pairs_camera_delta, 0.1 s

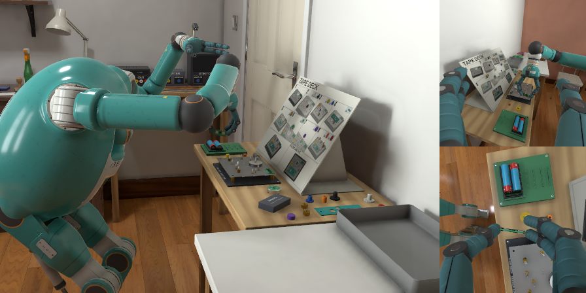R 2 -57 1557, -10 77 63, 99 1 14, 34, tips 0 -26 146, 12 24 146, -12 26 147. L -42 -346 1735, 49 32 -81, -87 12 -48, 126, tips 0 75 145, 12 -74 147, -12 -74 147. Base. Camera 497, 2 -96 -28

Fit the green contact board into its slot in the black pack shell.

R: position x=-4 y=+10 z=+46 rotation rx=+3.4 ry=-9.6 rz=-2.6 grip=-3 thumb thumb_x=+0 thumb_y=+1 thumb_z=+0 index index_x=+0 index_y=+0 index_z=+0 middle middle_x=+0 middle_y=-2 middle_z=+0 | L: position x=+0 y=+0 z=+0 | base forward=+0 left=+0 turn_left=+0.0
